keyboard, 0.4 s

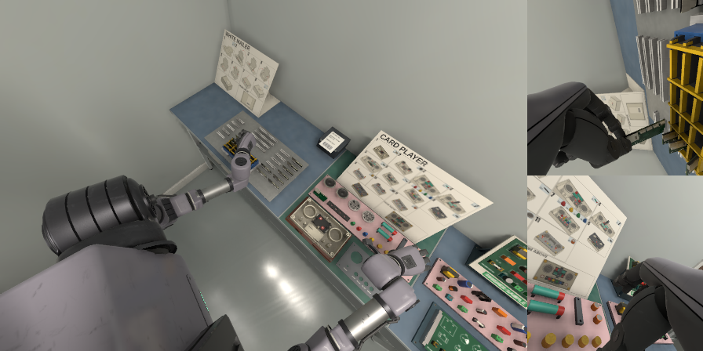R 488 731 31, 39 92 3, 89 -38 26, 96, tips 15 -12 123, 26 105 124, 5 106 125, -16 106 122, -40 102 103. L -112 715 531, -58 36 73, -79 -1 -62, 0, tips 22 -37 124, 21 -52 124, 5 -36 73, -11 -33 67, -26 -32 63. Base. Camera 869, 0 90 43, 100 0 0

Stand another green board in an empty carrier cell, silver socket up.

L> f47 w1 j1
